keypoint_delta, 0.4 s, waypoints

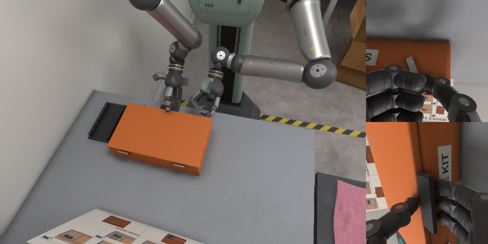R -126 813 615, -21 62 -76, 19 79 59, 21, tips 0 -20 145, 23 18 147, 0 18 147, -23 18 147. L 17 823 582, -30 62 -73, 93 1 -37, 0, tips 0 0 145, 23 -11 108, 0 -11 108, -23 -11 108. Base. Camera 896, -7 83 55, 100 9 0

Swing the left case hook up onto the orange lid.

R500500500501504504499497498t500501500i500500500m500500500r500500500 L491494505499501500499501500t500492496i500500500m500500500r500499500 B500500500
